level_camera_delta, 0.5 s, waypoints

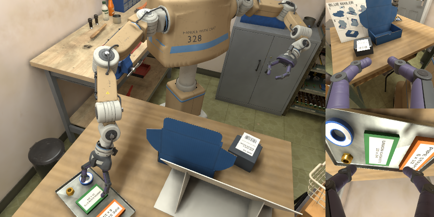R -224 810 441, -28 87 -41, 83 0 -56, 84, tips 0 -50 146, 0 50 147. L 565 633 948, -69 35 -63, -67 0 74, 28, tips 0 22 146, 0 -23 146. Base. Camera 887, 3 68 73, 100 -4 0

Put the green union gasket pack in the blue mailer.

R494502486496500503500t500500500i500501500 L500500500500500500501t500500500i500500500 B500500500
